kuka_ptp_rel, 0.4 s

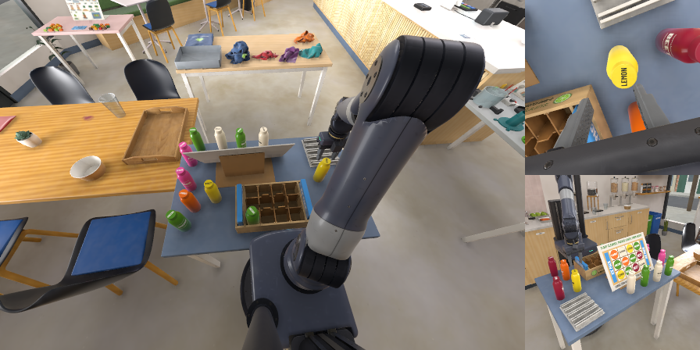R joints 24 30 95 0 55 -23, 436 -166 1034, -1 1 -100, -3 -100 -1, 52. Torso joints 590. Base. Head -6 57. Camera 10 145 1602, 54 -6 -84, -11 -99 0

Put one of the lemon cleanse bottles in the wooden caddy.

PTP_REL {A1 1.69, A2 2.33, A3 -3.51, A4 -0.01, A5 1.18, A6 -1.68}
